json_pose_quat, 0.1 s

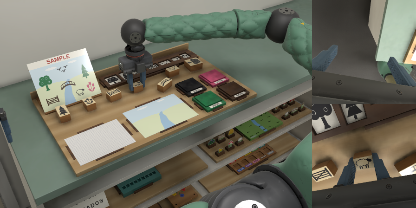R 783 148 41, 0 0 -100, 6 -100 0, 36. L 553 647 149, 0 0 -100, 0 -100 0, 110. Base. Camera -177 513 719, 73 -33 -60, -42 -91 -1
{"right": {"position": [0.783, 0.148, 0.041], "rotation": [0.000, 1.000, 0.031, 0.001], "gripper": 0.036}, "left": {"position": [0.553, 0.647, 0.149], "rotation": [0.000, 1.000, 0.001, -0.001], "gripper": 0.110}, "base": [0.000, 0.000, 0.000]}

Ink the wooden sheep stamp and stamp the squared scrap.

{"right": {"position": [0.782, 0.143, 0.059], "rotation": [0.001, 0.999, 0.035, 0.001], "gripper": 0.026}}
